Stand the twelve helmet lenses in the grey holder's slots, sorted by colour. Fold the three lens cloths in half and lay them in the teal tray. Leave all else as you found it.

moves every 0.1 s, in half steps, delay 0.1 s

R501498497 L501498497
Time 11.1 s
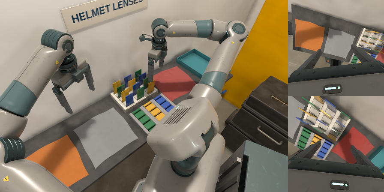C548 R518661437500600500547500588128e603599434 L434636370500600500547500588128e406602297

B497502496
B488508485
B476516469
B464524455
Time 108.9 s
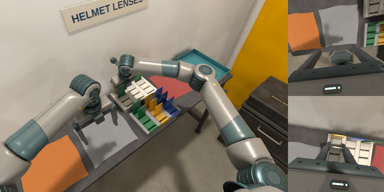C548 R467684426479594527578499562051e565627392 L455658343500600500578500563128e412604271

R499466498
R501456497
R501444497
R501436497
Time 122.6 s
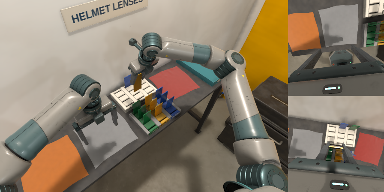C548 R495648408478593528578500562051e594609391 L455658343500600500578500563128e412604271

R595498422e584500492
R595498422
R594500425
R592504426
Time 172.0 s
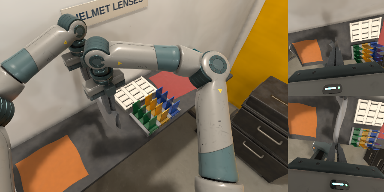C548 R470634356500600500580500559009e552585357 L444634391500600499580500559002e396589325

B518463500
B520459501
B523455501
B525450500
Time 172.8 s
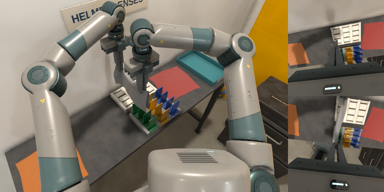C548 R503634384500600500580500560009e586585385 L477634419500600499580500560002e430589353

B532435501
B533433501
B534431500
B535430500
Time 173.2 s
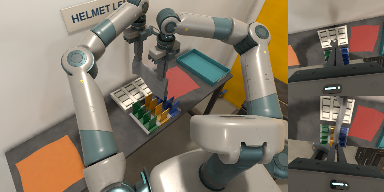C548 R526634404500600500580500560009e609585405 L500634439500600499580500560002e453589372

B535429500
B535429500
B535429500
B534430501
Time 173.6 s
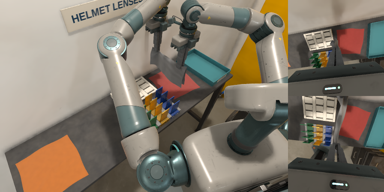C548 R551634425500600500580500560009e634585426 L525634460500600499580501560002e477589393

B534431501
B533433500
B532435500
B531438500
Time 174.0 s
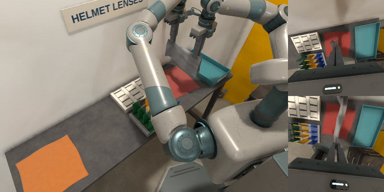C548 R574634445500600500580500560009e657585446 L548634479500600499580501560002e501589412

B530440501
B528443500
B526447500
B524451500
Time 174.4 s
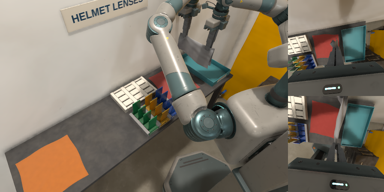C548 R595634462500600500580500560009e677585463 L568634496500600499580501560002e521589429

B522455501
B520459501
B518464500
B515469500
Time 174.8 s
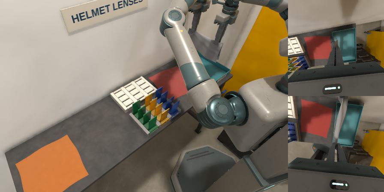C548 R609634474500600500580500560009e691585475 L583634509500600499580501560002e535589442

B513475500
B510480500
B507485500
B504490500
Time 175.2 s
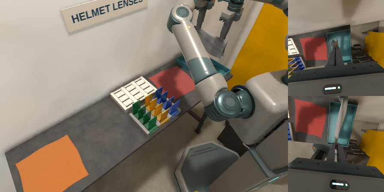C548 R616634480500600500580500560009e699585482 L590634515500600499580501560002e542589448

hold
hold
hold
hold
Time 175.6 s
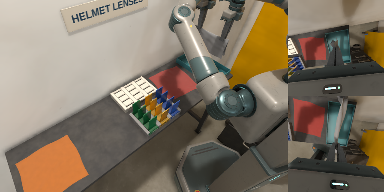C548 R617634481500600500580500560009e700585482 L591634515500600499580501560002e543589449

hold
hold
hold
hold
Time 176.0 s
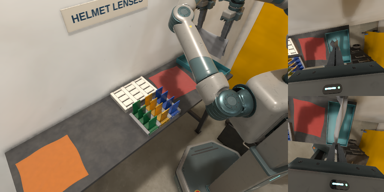C548 R617634481500600500580500560009e700585482 L591634516500600499580501560002e543589449

hold
hold
hold
hold
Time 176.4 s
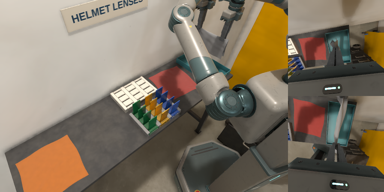C548 R617634481500600500580500560009e700585482 L591634516500600499580501560002e543589449

R504504498 L504504498
R507508501 L506508499
R510514504 L510514502
R513518505 L511518506
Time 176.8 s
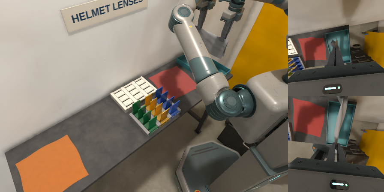C548 R618635481500600500580500560009e700586483 L591635516500600499580501560002e544590449

R514520507 L514522507
R516524506 L516524506
R517526508500498500500 L518526507
R519528509 L518528507
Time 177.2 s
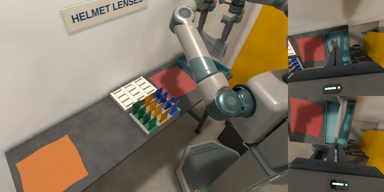C548 R620639483500600500580500560009e703588484 L594639517500600499580501560002e545592451

R522532510 L521532508500498500500
R524534511 L522536510
R525538513 L524540511502498499500
R528540514 L525542513
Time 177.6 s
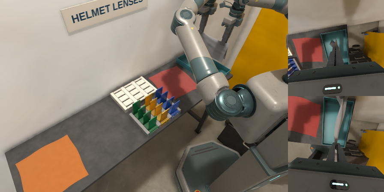C548 R624645485500600500579500561009e707593485 L598646519500600499579501561002e548595453

R529544516500498500500 L527542512
R528544514e530528505 L527544512
R529546516 L530546513500498500500
R529546516 L528546514
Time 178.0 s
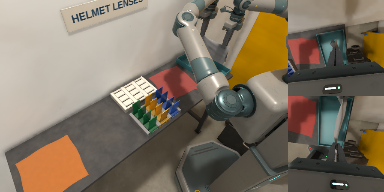C548 R629653488500600500579500561008e713597486 L602653522500600499579500561002e551599455

R529546516 L530546513
R529548516 L526548515502498499500
R526548515500498500500 L525548513
R523548514 L523548512
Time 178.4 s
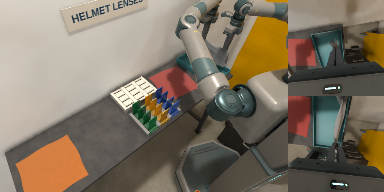C548 R634661491500600500579500562008e718603486 L607661525500600499578500562002e556604458

R521548513 L521548513
R518548512502500499500 L517546510
R509546505503500497500 L508544503504500498500
R498542496505500496500 L496540495505500496500
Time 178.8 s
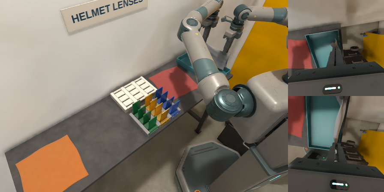C548 R637670494500600500578500562008e721609487 L610670527500600500578500562002e558609459

R486532487506500493500 L484532487506500493500
R479526481506500493500 L477526482505500491500
R476520480506500493500e462496508 L476522480506500493500
R479518481504500494500 L479518481506500493500
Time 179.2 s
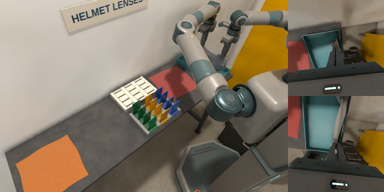C548 R634675491504600503578495562008e716610488 L607675525504600503578495562002e550612458

R482514484504500494500 L481514482504500494500
R485514485504500494500 L484512483504500494500
R486512487 L486510487
R488510488503500497500 L488510488503500497500
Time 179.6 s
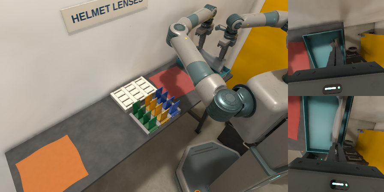C548 R632678489507600506578491562008e711609489 L605678523507600506578491562002e542614456

R492504491
R495502493
hold
hold
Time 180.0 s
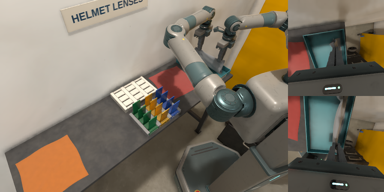C548 R630679488508599506578490562009e709609489 L604679522508599506578490562002e540614455

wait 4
R498498496 L497498497
hold
hold
R499498498
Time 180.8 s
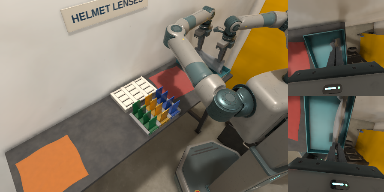C548 R630679488508599506578490562009e709609489 L603679522508599506578490562002e540614455

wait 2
R498502494502500499500 L498502494501500497500
R494504492503500497500 L495504493503500497500
R489508489505500496500 L492508491504500494500
R486510488504500494500 L487510490504500494500
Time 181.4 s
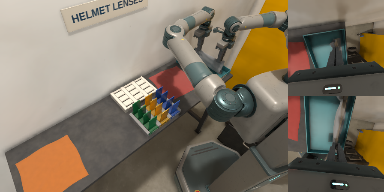C548 R630680488509599508578488562009e708609490 L603679521509599507578488561002e538615454

R486514487506500493500 L486514487506500493500
R486516487506500493500 L485516485506500493500
R485518485508500492500 L482518484508500492500
R482520484508500492500 L482520484507500491500e457516481
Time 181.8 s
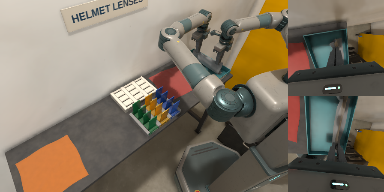C548 R627682486513599511577483561009e702609490 L600682519513599510578483561002e531617452

R481522480507500491500 L480522483507500491500
R478524479507500491500 L479524481507500491500
R478524479509500490500 L478524479509500490500
R476524480509500490500 L478524479508500488500
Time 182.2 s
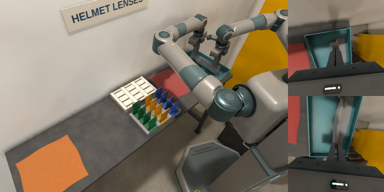C548 R624686483518597515576476560009e693610491 L597686517518597515576477560002e523620448

R476524480509500490500 L478524479508500488500
R475524478509500490500 L478524479508500488500
R476522480509500490500 L477522477509500490500
R478522479507500491500 L475522478507500491500
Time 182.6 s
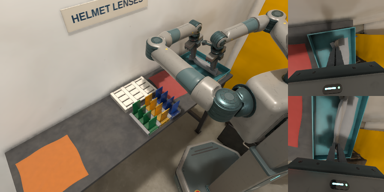C548 R619691480524595520574469559009e683611490 L593691513525595519575469559002e514625442

R478520479507500491500 L478520479507500491500
R481520480506500493500 L479520481505500491500
R481518482506500493500 L481518482506500493500
R484516483506500493500 L482514484506500493500
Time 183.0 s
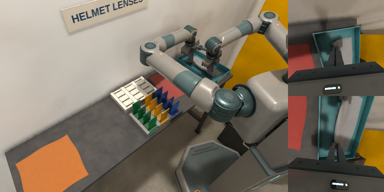C548 R616694477529593523573463558009e674613489 L589694510529593523573463557002e507629437

R485512485506500493500 L485512485506500493500
R487510486 L487512486
R488510488505500496500 L489510489505500496500
R492510491 L492508491503500497500
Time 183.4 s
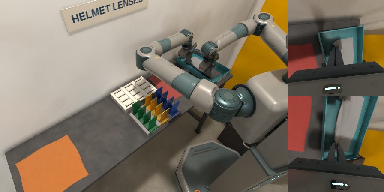C548 R613697474532591526572459556009e667614488 L586697508532591525572459556002e503632432

hold
hold
R501498497500500500500
hold
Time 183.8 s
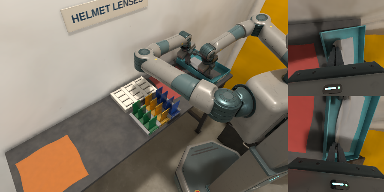C548 R612698474533591526571458556009e665614487 L585698507534591526571458556002e502633431

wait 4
R504500500 L504498498
hold
hold
R504498498 L504500498
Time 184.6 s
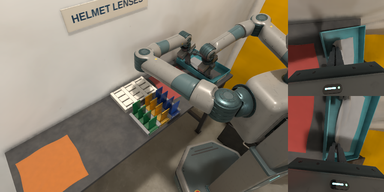C548 R612698474533591526571457556009e665615487 L586698507533591526571458556002e502633431

hold
hold
R502498499500500500520 L502498499502500499526
hold
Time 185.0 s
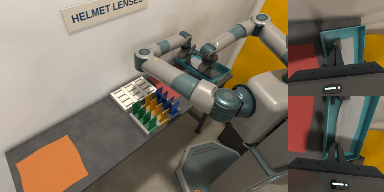C548 R612698474533591526571458556021e665614487 L586698507534591526571458556014e502633431

hold
hold
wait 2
R501492497e498484496 L503490497499500503500
R500484496499500503500e499470494 L501484497
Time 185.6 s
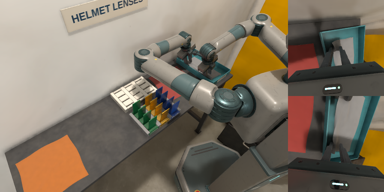C548 R612698474533590526571457556029e665614487 L586698507534590526571457556028e501633431

R498474494e501458493 L500474496497500503500
R499466492497500503500e503458492 L498468494497500503500
R494460492497500503500e504466494 L495460493496500506500
R493456488496500506503e509472496 L492454491496500506503
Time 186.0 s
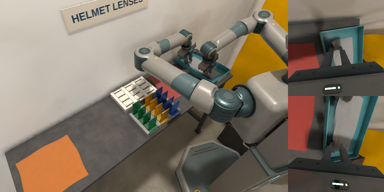C548 R612694473532591526572459557029e665607486 L585694507532591525572459556028e502630432

R486450487495500509500e512474497 L489448489494500507500
R482444484491502510508e514472496 L485444485493500509506
R475442478488502514500 L477440482488502514500
R470438476487504516504 L474438479487502516505
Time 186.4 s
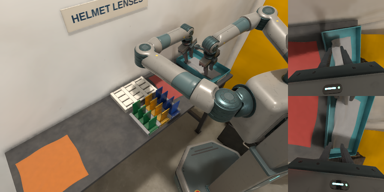C548 R609686471528593522574464558038e668602485 L583686505528593522573464558037e503623432

R467442475487504516500 L471440478486504519500
R467444475489504515504 L473442477488504518504
R470450476488502514500 L474448479489504515500
R474454479490502513503 L477454482490502513500
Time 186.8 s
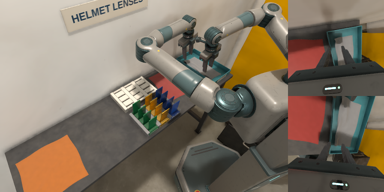C548 R603676467520597515578475558046e669598485 L578676502519597515577476558046e504615432

R477460482491502510500 L480460483491502510500
R480466484493502509500 L483464486491502510504
R486472487495502509500 L486470488e510474502
R489478489496502506500 L489476489494500507500
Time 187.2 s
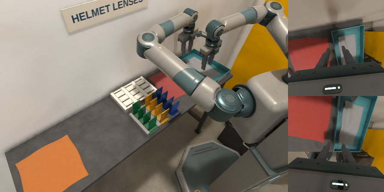C548 R599670464514599510579483558049e670597484 L574670499513599509579484558050e506610433

R495486493 L495484493498500505500
R498492494499500503500
hold
hold
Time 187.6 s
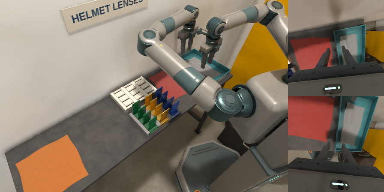C548 R598667463512599509580485558049e670596484 L573667498511599508580486559050e506608432

hold
R498500494 L496500495
R489504489498502501500 L490504491498502501500
R480508484497502503500 L480508484499502503500
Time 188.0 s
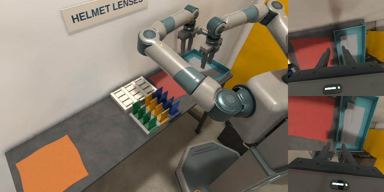C548 R597668463511599509580486558049e670597484 L572668498511599508580487558050e506608432

R472512479 L474512481497504503500
R466514476498504505500 L466514477498504505500
R457516471498504505500 L461518475498504505500
R451520467496506506500 L454520469496506506500
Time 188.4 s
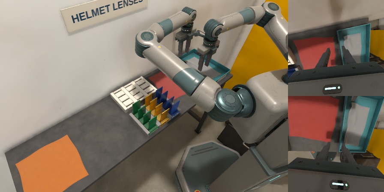C548 R591670459509599507582489557049e665599483 L567670495509599506582489557050e502610429

R442522462496506506500 L448524466496506506500
R436526458494506507500e446518486 L442526462494508507500
R433528455495506509500e441522484 L437530459494508507500
R432530453495506509500e445522484 L436534458495508509500
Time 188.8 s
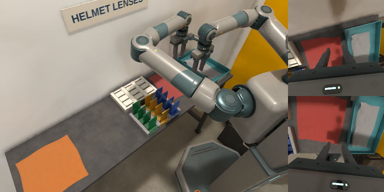C548 R581675453506600503584493554049e655601481 L557675489505600503584494553050e497612423

R433534455496508510500e446532486 L439538459493508509500
R436544458496508510500 L444548461495508509500
R444554461495506509500 L451556467494506507500
R456562469496504506500 L462562473
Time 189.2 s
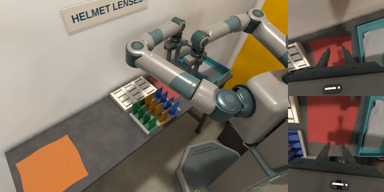C548 R570682446501600501586498551049e646607478 L547683483501600500587499550050e492616418

R467564475 L472562481
R480562483 L484560487
R486558488 L492554491
R493552494 L495548493e497518497
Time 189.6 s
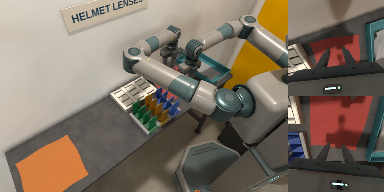C548 R565693442500600500587500550049e641614477 L543693480500600499587500549050e489621415

R498544494499500503500 L498540494e497516497
R500536496 L498532496
R501526497 L501524497
R501516497 L501514497
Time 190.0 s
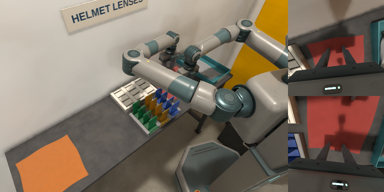C548 R564699442500600499587501550049e641619478 L542700480500600499587500549050e489624415

hold
hold
hold
L504498498
R502500499 L502502499
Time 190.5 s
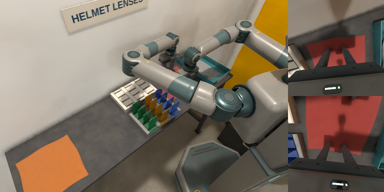C548 R564701442499600499587501550049e641619478 L542701479500600499587500549050e488624415

R502502499 L502504499
R502506499 L502506499
R502506499 L502506499
R502506499 L504506498
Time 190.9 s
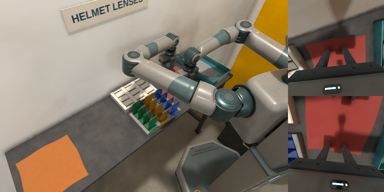C548 R564702442499600499587501550049e640620478 L542702479500600499587500549050e488625415

R502504499 L504508498
R502506499
L502506499
hold
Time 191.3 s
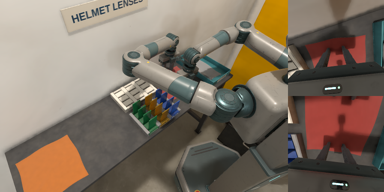C548 R564702442500600499587501550049e640620477 L542702479500600500587500549050e488625415

hold
L504506498500500500500
R502504499
R502504499500500500500 L504504498
hold
R502502499
hold
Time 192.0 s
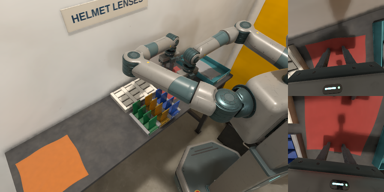C548 R564702442500600499587500550049e640620477 L542702479500600500587500549050e488625414

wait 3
R502504499 L504504498501500497500
R502504499501500502490 L504504498501500497490
R502504499501500502490 L504504498501500497490
hold
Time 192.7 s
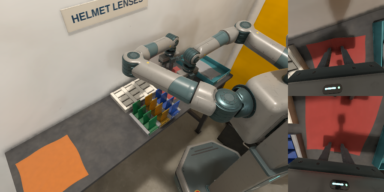C548 R564702442500600500587500550040e640620477 L542702479501600500587499549041e488625414

hold
R501502497500500500490 L504506498499500498490
R501502497500500500490 L504506498499500498490
R501504497500500500503 L504504498
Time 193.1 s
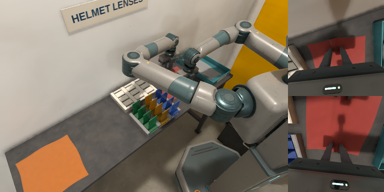C548 R564702442500600500587500550030e640620477 L542702479501600500587499550032e488625414

L504504500502500499500
R501504497501500502493 L504504500502500499490
L504504500502500499490
L504504498499500498503
